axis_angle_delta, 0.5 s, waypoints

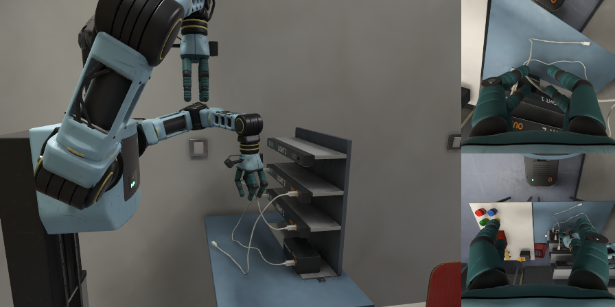R 281 -47 575, 0 0 -100, 0 100 0, 112, tips 19 -66 131, 19 66 131, -19 66 131, -19 -66 131. L 454 122 273, 5 2 -100, -43 90 0, 25, tips 19 20 131, 19 -20 131, -19 -20 131, -19 20 131. Base. Camera 264 -735 564, 14 97 -18, 99 -14 0

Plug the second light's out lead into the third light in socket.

right position: 0.0 0.0 0.0; rotation: -0.73 -0.68 -0.05 0.1
left position: -5.3 6.4 -8.0; rotation: -0.04 0.05 1.00 36.8; gripper: 2.4; thumb: 0.0 0.0 0.0; index: 0.0 0.0 0.0; middle: 0.0 0.0 0.0; ring: 0.0 0.0 0.0
base: 0.0 0.0 0.0
